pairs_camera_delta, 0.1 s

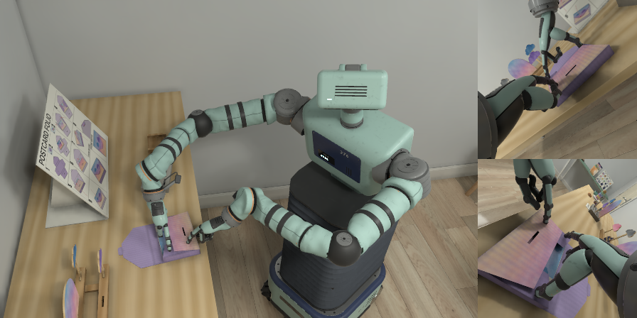R -230 222 1373, -4 69 73, 21 72 -66, 71, tips 13 -7 103, 24 115 87, 5 37 62. L -97 251 1350, -20 77 61, 93 -6 37, 0, tips 27 -65 79, 24 -93 102, 4 -34 54. Base. Camera 1911, 3 -74 -67

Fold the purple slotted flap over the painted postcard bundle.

R: position x=+1 y=+5 z=+5 rotation rx=-0.4 ry=+0.6 rz=+0.8 grip=-4 thumb thumb_x=+0 thumb_y=+2 thumb_z=+1 index index_x=-3 index_y=-4 index_z=+5 middle middle_x=+0 middle_y=+0 middle_z=+0 | L: position x=-1 y=+4 z=-1 rotation rx=+0.0 ry=+0.8 rz=+0.6 thumb thumb_x=+1 thumb_y=-1 thumb_z=-1 index index_x=+0 index_y=+1 index_z=+0 middle middle_x=+0 middle_y=+1 middle_z=+0 | base forward=+0 left=+0 turn_left=+0.0
